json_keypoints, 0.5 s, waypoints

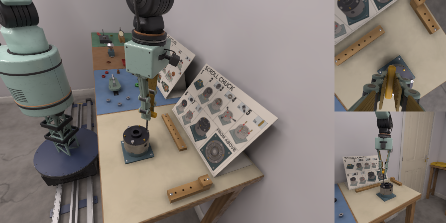R -219 -766 1055, 0 0 -100, -99 12 0, 14. Base. Camera -640 -920 1419, 77 15 -62, 27 -96 9
{"arm": {"points": [-218.5, -765.4, 1175.3, -201.7, -767.7, 1055.3, -235.8, -763.7, 1055.4]}, "base": [0.0, 0.0, 0.000]}

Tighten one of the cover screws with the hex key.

{"arm": {"points": [-218.3, -765.0, 1178.5, -205.5, -757.1, 1058.5, -231.3, -773.9, 1058.6]}}
